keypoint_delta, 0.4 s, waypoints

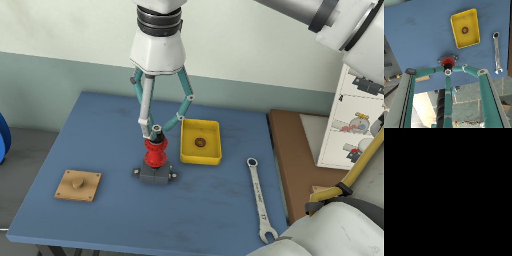R -25 390 375, 0 100 0, 70 0 -71, 25, tips 0 -19 199, 16 10 199, -17 10 200. Camera 554, 8 71 70, 99 -11 0

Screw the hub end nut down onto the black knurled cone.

R500501500483500454516500546t500500500i500500500m500500500
